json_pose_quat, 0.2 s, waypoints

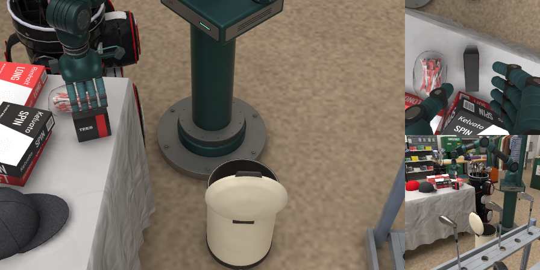R 670 265 890, -1 0 -100, 41 91 0, 56, tips 0 -39 145, 35 36 147, 12 36 147, -12 36 147, -35 36 147. Camera 1123 1219 1885, -44 -50 -75, -75 66 0
{"arm": {"position": [0.670, 0.265, 0.890], "rotation": [0.004, -0.209, -0.978, 0.001], "gripper": 0.056, "thumb": [0.000, -0.039, 0.145], "index": [0.035, 0.036, 0.147], "middle": [0.012, 0.036, 0.147], "ring": [-0.012, 0.036, 0.147], "little": [-0.035, 0.036, 0.147]}}

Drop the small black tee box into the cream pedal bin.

{"arm": {"position": [0.672, 0.264, 0.878], "rotation": [0.002, -0.209, -0.978, 0.002], "thumb": [0.000, -0.038, 0.145]}}
